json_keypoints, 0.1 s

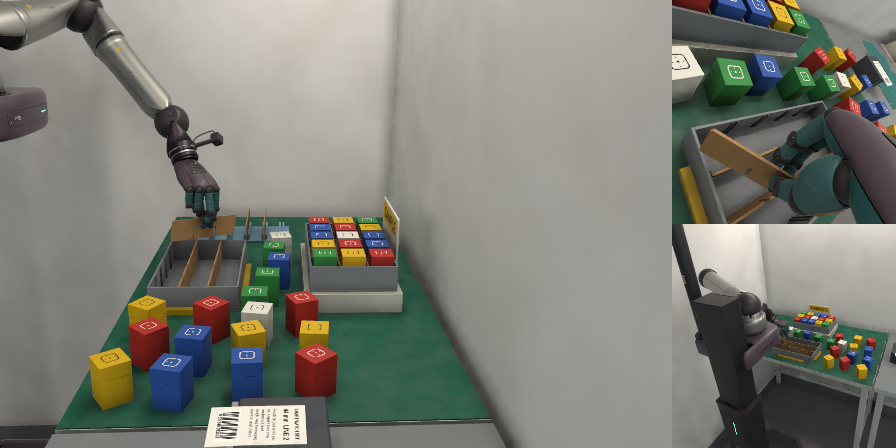R 474 101 110, -3 -5 -100, 63 -78 2, 0, tips 15 40 124, 24 54 126, 7 54 125, -10 43 56, -22 42 51. Base. Camera 667 -1239 520, 7 95 -29, 100 -6 3
{"arm": {"points": [477.0, 107.2, 229.6, 467.3, 108.7, 109.5, 479.9, 93.2, 110.0], "thumb": [15.0, 40.2, 124.3], "index": [24.0, 53.8, 125.7], "middle": [6.8, 54.0, 125.3], "ring": [-9.9, 43.2, 55.7], "little": [-21.8, 42.0, 50.6]}, "base": [0.0, 0.0, 0.000]}

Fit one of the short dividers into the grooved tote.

{"arm": {"points": [481.1, 56.3, 228.8, 471.5, 57.6, 108.7, 480.8, 39.7, 109.5], "thumb": [16.0, 49.8, 121.0], "index": [23.2, 50.0, 123.7], "middle": [6.3, 49.0, 123.1], "ring": [-10.0, 43.4, 55.5], "little": [-21.4, 42.0, 50.5]}, "base": [-0.1, 0.1, 0.000]}
